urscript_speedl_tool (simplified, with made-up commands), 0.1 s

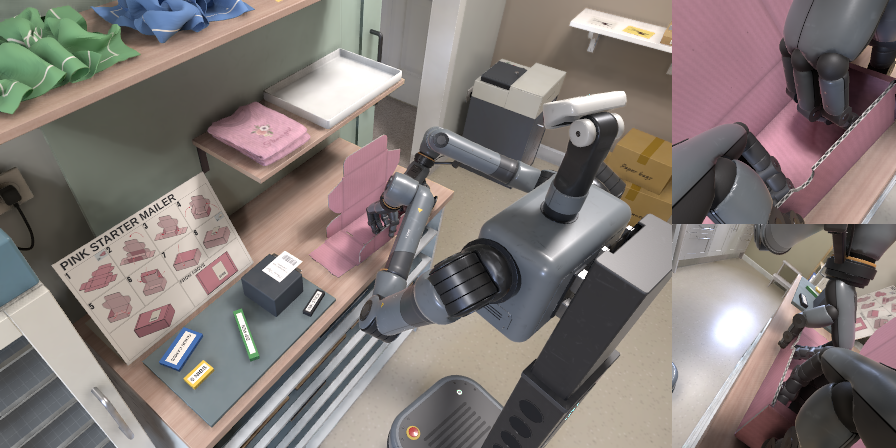R 235 1030 1115, -4 100 -5, -71 -6 -70, 29, tips 17 22 124, 25 67 124, 6 68 125, -14 67 121. L 155 1041 1020, 15 97 -19, 56 -24 -79, 0, tips 16 -23 122, 23 -38 119, 6 -39 119, -13 -47 121. Base. Camera 1933, 0 71 71, 100 0 0

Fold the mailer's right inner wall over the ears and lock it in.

right: speedl(in_tool([0.005, -0.018, 0.007, 0.13, -0.04, 0.01]), a=5)
right: rq_move(228)
right: set_thumb([0.009, 0.124, -0.038])
right: set_index([-0.001, -0.061, -0.020])
right: set_middle([0.000, -0.034, -0.021])
right: set_ring([0.000, 0.000, 0.000])
left: speedl(in_tool([0.007, -0.007, 0.007, 0.00, 0.00, 0.00]), a=5)
left: rq_move(255)
left: set_thumb([0.000, 0.000, 0.000])
left: set_index([0.000, 0.000, 0.000])
left: set_middle([0.000, 0.000, 0.000])
left: set_ring([0.000, 0.000, 0.000])
set_base([0.000, 0.000, 0.00])
